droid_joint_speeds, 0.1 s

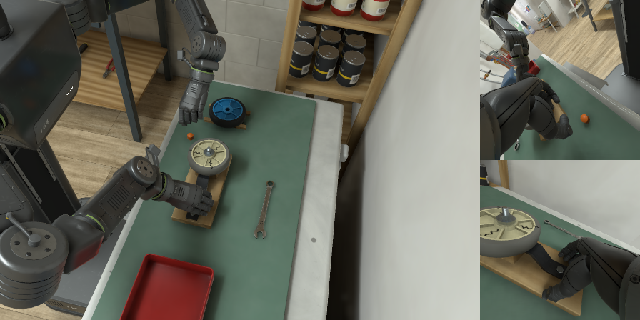R joints 94 40 -121 126 -154 54 -58, 454 -52 47, 1 37 -93, 100 -1 1, 65, tips 12 0 104, 17 78 106, 3 78 105, -10 79 102, -24 80 90. L joints 88 63 -98 120 113 -56 -54, 386 154 99, 1 1 -100, 17 99 1, 15, tips 14 -20 90, 14 -59 92, 5 -37 62, -9 -34 55, -18 -33 49. Torso joints 724. Base. Camera 636 -547 886, -9 60 -79, 98 21 5

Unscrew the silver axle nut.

[0.00, 0.00, 0.00, -0.01, 0.00, -0.01, 0.00, 0.20, 0.000, 0.000, 0.000, 0.000, 0.000, 0.000, 0.000, 0.000, 0.000, 0.000, 0.000, 0.000, 0.000, 0.000, 0.000, 0.07, -0.70, 0.04, -0.55, 0.07, 0.03, 0.16, 0.81, 0.000, 0.000, 0.000, 0.000, 0.000, 0.000, 0.000, 0.000, 0.000, 0.000, 0.000, 0.000, 0.000, 0.000, 0.000, 0.001, 0.000, 0.000, 0.00]
